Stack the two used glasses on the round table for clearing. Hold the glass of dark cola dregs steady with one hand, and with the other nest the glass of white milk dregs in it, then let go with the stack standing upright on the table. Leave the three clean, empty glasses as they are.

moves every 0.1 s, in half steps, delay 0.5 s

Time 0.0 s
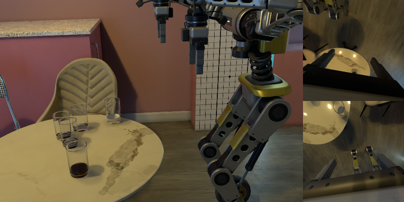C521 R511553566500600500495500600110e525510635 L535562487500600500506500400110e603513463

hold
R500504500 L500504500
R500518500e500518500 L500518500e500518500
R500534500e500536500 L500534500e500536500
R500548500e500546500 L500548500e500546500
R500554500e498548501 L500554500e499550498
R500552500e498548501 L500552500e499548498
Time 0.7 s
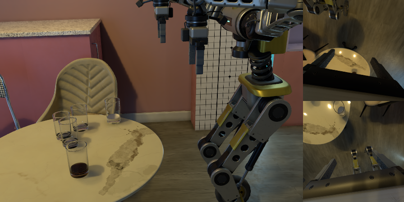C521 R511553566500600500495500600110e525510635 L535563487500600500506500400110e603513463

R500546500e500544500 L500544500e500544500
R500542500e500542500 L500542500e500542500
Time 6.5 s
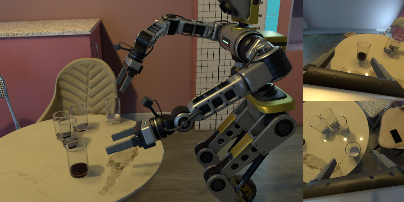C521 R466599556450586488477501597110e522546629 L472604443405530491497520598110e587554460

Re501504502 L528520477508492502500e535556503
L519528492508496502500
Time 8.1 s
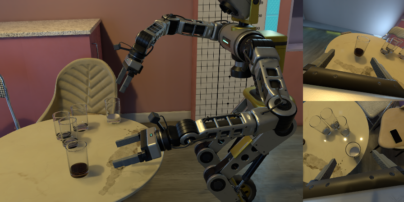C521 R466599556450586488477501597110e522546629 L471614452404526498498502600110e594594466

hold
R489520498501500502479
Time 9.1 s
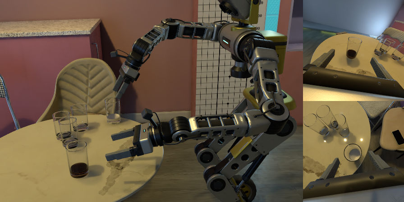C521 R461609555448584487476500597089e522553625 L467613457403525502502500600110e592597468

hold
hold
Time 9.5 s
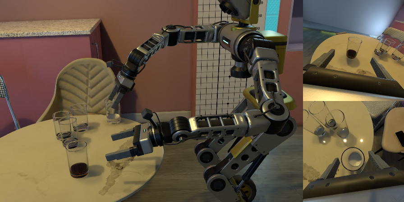C521 R456617554448584487476500597089e523559621 L467614457403525502502500600110e592597468

hold
R500500500500500500468 L500500500500500500483
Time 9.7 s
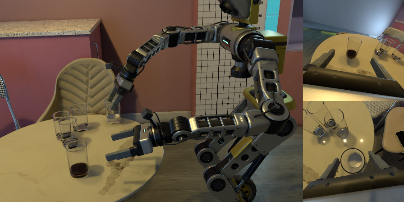C521 R456618553448584487476500597089e523559620 L467614457403525502502500600110e592597468

hold
hold
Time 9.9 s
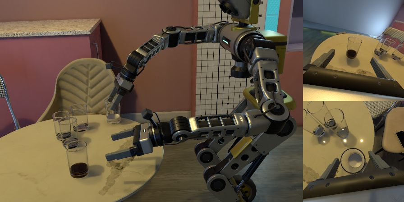C521 R456618553448584487476500597089e523559620 L467613457403525502502500600110e592597468

hold
R500498500
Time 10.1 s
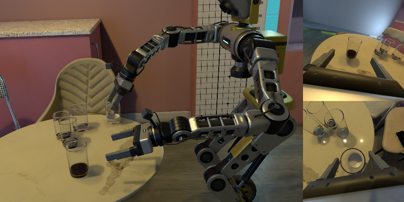C521 R456618553447584487476500597089e523559620 L467613457403525502502500600110e592597468

R500484500
R502466499500500500490
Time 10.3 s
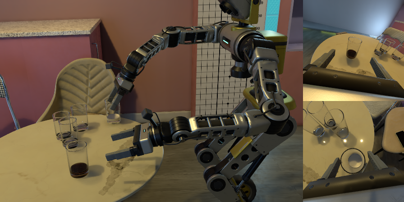C521 R456618553447584487476500597063e523559620 L467613457403525502502500600093e592597468

R506444494500498500500
R508432487500496500500
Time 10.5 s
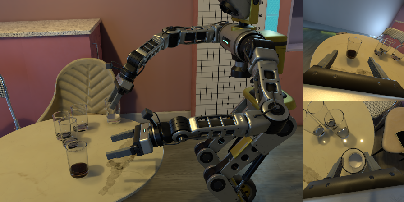C521 R456618553447584487476500597063e523559620 L467613457403525502502500600093e592597468

R516424477500492500500
R522422471500490500500 L497502499
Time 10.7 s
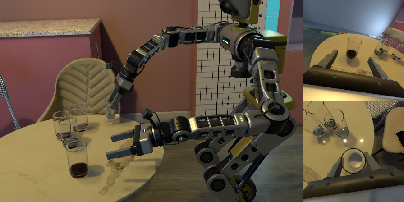C521 R456617553448584487476499597063e523559620 L467614457403525502502500600093e592597468

R527426468498488501500 L479512501
R527434468498490501500 L458524501
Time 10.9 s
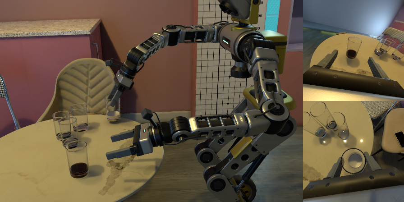C521 R456611553448584487475499597063e523556621 L467614457403525502502500600093e592597468

R525442469500492500500 L442530502
R524448470500492500500 L437530503
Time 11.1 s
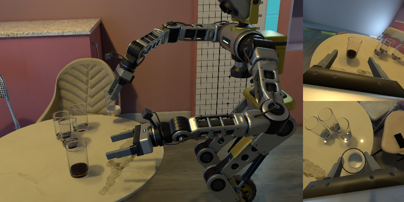C521 R458604551448584486473499596063e524552620 L467614457403525502502500600093e592597468

R520456475500494500500 L435526502
R516462477500494500500 L432522502
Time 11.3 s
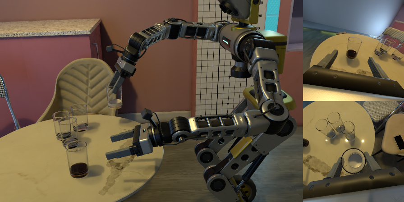C521 R461596548449584483469500595063e524548620 L466614457403525502502500600093e590598469

R514470481 L436516501
R510474489500498500500 L443512501
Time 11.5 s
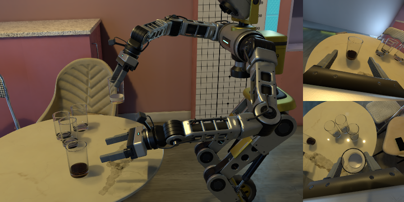C521 R464589544449584482466500594063e526545618 L459618457403525502502500600093e583602473

R507484493 L455508501
L468506502
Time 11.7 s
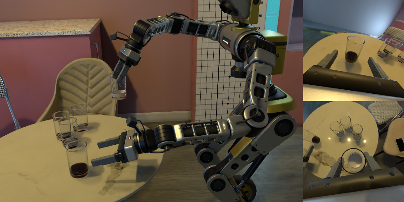C521 R466585541450584480463500593063e527543616 L452620458403525502502500600093e575604478

R500500500 L481504500
hold
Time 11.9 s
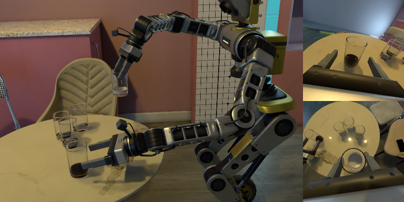C521 R467581539450584480462500592063e528541614 L445622458403525502502500600093e566604483

hold
hold
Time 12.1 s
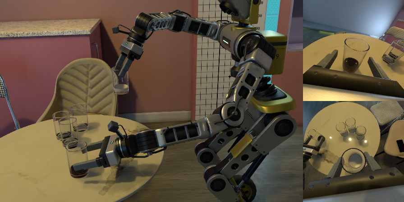C521 R468579539450584479461500592063e529541613 L440623458403525502502500600093e559603486

hold
L500500500500500500461
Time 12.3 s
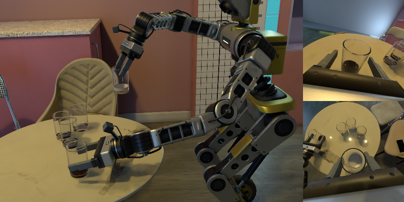C521 R468579538450584479461500592063e529541613 L438624458403525502502500600093e557602487

hold
hold
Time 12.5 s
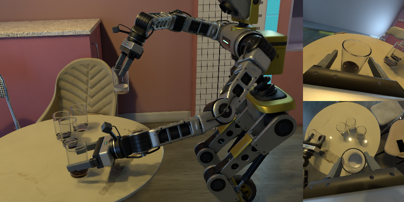C521 R468580539450584479462500592063e529541613 L438624458403525502502500600093e556601488

hold
L501496502
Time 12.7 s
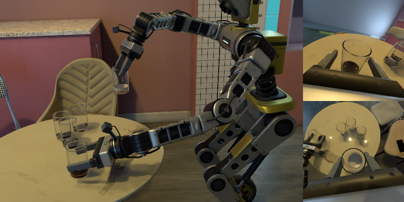C521 R468580539450584479462500592063e529541613 L438624458403525502502500600093e556601488

L502482506500500500492
L505464516500502500500
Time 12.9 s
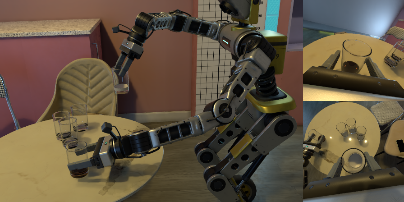C521 R468580539450584479462500592063e529541613 L438624458403525502502500600063e556601488

L514460543500512500500
L523468571500522500500
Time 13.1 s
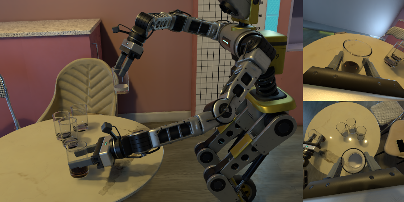C521 R468580539450584479462500592063e529541613 L438624458403525502502500600060e556601488

L530484593501530502500
L533494602501534502500e536516489
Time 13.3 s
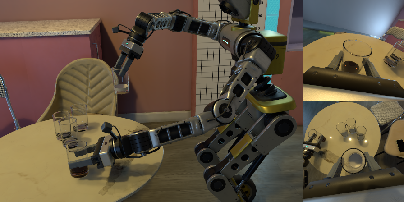C521 R468580538450584479462500592063e529541613 L438623459403526502502500600060e557601487

L536498606498540501500
L536496606498544501500
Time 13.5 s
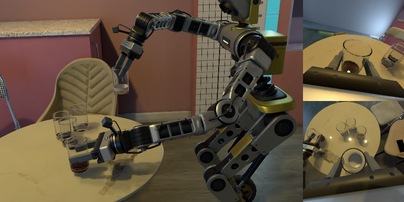C521 R468580539450584479462500592063e529541613 L439618462404526505505500600060e560601485

L537496607501544502500
L538498606501546502500
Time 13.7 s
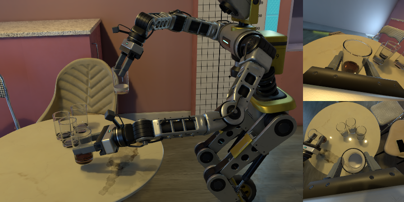C521 R468580539450584479462500592063e529541613 L442617472405526515515500599060e564603483

L538498606501546502500
L538498606500546500500
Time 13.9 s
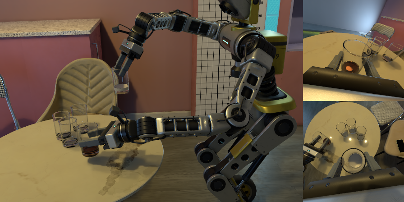C521 R468580538450584479462500592063e529541613 L446617483407526528529500596060e567605482

L540498605500546500500
L540496601501542502500
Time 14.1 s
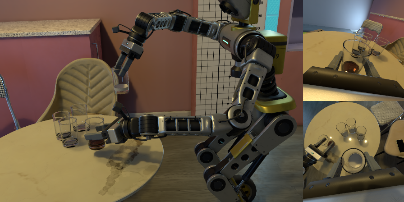C521 R468580538450584479462500592063e529541613 L450617494413526542543500590060e569606483

L538498595501538502500
L534498588500532500500
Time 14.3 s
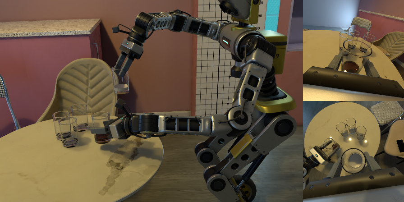C521 R468580538450584479462500592063e529541613 L454617505421526556558500582060e568608484

L529502577500526500500
R500500500 L525510565500522500500
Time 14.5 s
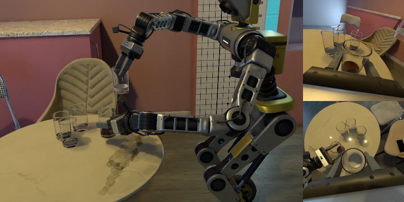C521 R468580539450584479462500592063e529541613 L458617517431526568570500571060e567608486

R500514500 L519520547500514500500
R500530500 L513528535500508500500
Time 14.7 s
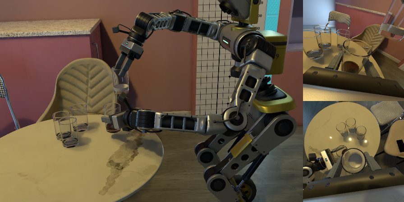C521 R468580538450584480462500592063e529541613 L462617527442525577580500560060e566609488

R500540500 L508530519
R500540500 L503524508
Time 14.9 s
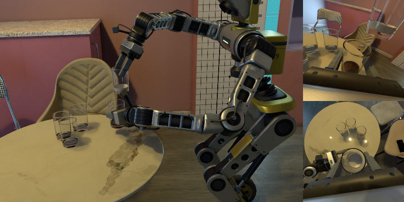C521 R468580539450584479462500592063e529541613 L465617535450526582585500552060e564610489

R503532501 L501512502
R503522501
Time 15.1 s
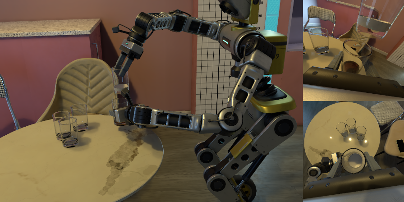C521 R468581538450584480462500592063e528541613 L467619541454526585588500547060e564611491

R500512500
hold
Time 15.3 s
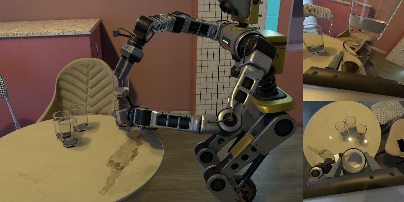C521 R468584538450584479462500592063e528542614 L468621543456526586589500546060e564612492

hold
hold
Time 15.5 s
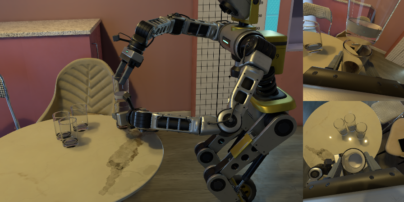C521 R468588539450584480462500592063e527544614 L468624544456526586589500546060e564613493

R501500502
R501504504
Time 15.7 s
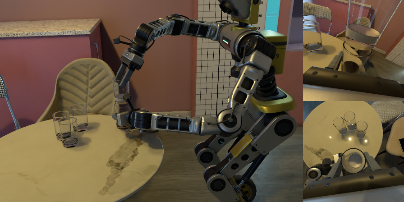C521 R468591539450584479462500592063e527546615 L468624544456525586589500546060e564613493

R499508506
R499510503
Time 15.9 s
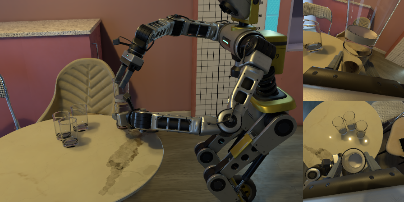C521 R468591539450584479462500592063e527546615 L468624544456525586589500546060e564613493

R500510500
R500508500
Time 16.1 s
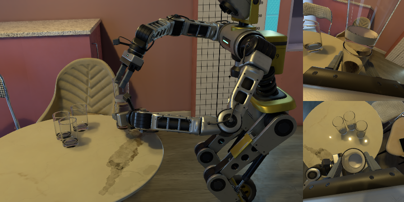C521 R468591539450584479461500592063e527546615 L468624544456525586589500546060e564613493

R500508500
R500508500
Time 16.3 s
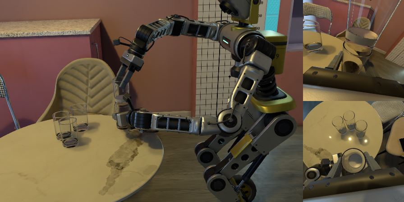C521 R468592539450584479462500592063e526546615 L468624544456525586589500546060e564613493

R500510500
R501510502
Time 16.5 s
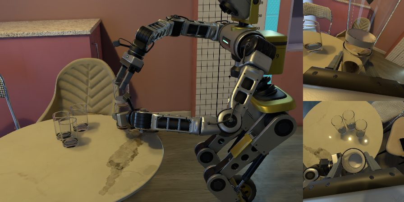C521 R468593539450584479462500592063e526546616 L468624544456525586589500546060e564613493

R501510502
R498512501
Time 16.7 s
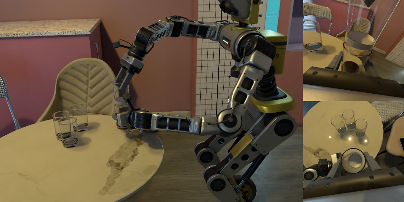C521 R468594539450584479462500592063e526547616 L468624544456525586589500546060e564613493

R500500500
hold
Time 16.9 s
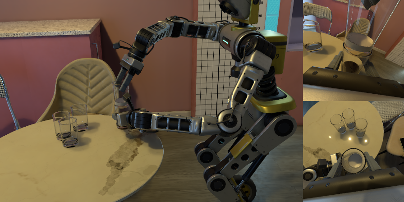C521 R468595539450584479461500592063e526548616 L468624544456526586589500546060e564613493

hold
hold
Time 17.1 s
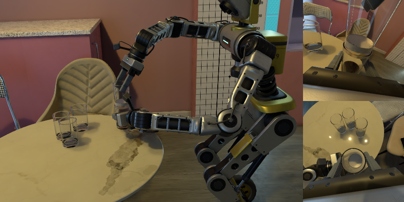C521 R468595539450584479461500592063e526548616 L468624544456526586589500546060e564613493

hold
hold
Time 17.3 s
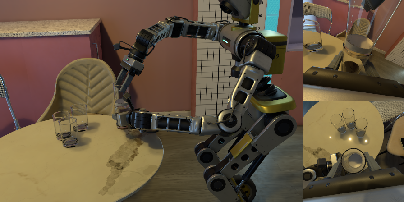C521 R468595539450584479462500592063e526548616 L468624544456525586589500546060e564613493

R498500501500500500519
hold
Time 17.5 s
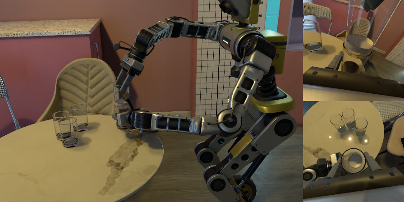C521 R468595539450584479462500592063e526548616 L468624544456525586589500546060e564613493

hold
hold
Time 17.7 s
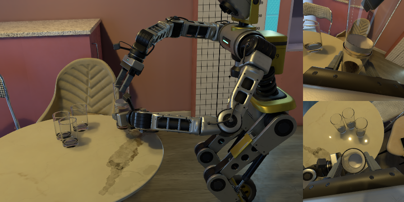C521 R468595539450584479462500592063e526548616 L468624544456525586589500546060e564613493

R503496501
R512480504
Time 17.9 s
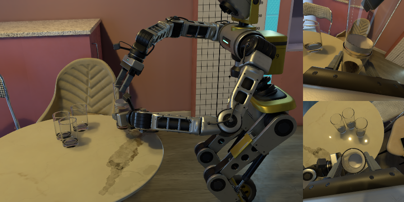C521 R468595539450584479462500592068e526548616 L468624544456525586589500546060e564613493

R523462509
R532444513
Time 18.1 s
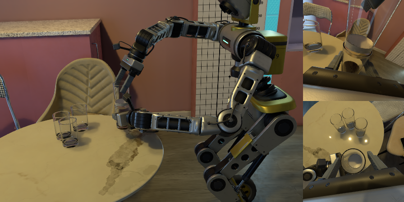C521 R467595539450584479462500592082e526548616 L468624544456525586589500546060e564613493

R536434515
R536426515
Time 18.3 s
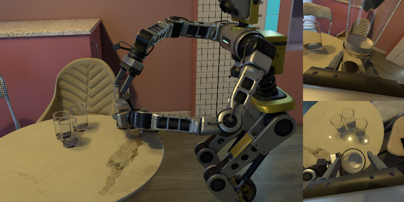C521 R468595539450584479461500592082e526548616 L468624544456525586589500546060e564613493

R532426513 L499494498
R527432511 L497480492
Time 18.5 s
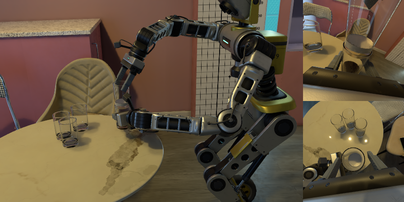C521 R470591540450584479462500592082e526545618 L468624544456525586589500546060e564613493

R523440509 L492464481500496500500
R519450507 L484460460500490500500
